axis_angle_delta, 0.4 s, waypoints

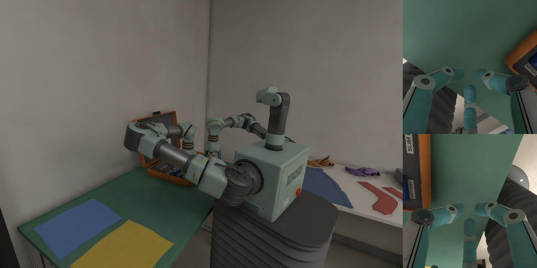R 405 -87 147, 0 0 -100, -100 0 0, 18, tips 0 -17 147, 14 8 147, -15 8 147. L 407 97 146, 0 0 -100, 100 -1 0, 18, tips 0 17 147, 15 -8 146, -15 -8 146. Base. Camera -246 657 622, 68 -68 -28, -70 -72 4

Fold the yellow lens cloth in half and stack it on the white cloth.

right position: 0.1 -0.4 -0.1; rotation: 0.78 0.41 -0.48 0.1; gripper: 1.8; thumb: 0.0 0.0 0.0; index: 0.0 0.0 0.0; middle: 0.0 0.0 0.0
left position: 0.1 -0.4 0.0; rotation: 0.88 0.43 -0.18 0.1; gripper: 1.8; thumb: 0.0 0.0 0.0; index: 0.0 0.0 0.0; middle: 0.0 0.0 0.0
base: -2.0 10.3 4.8
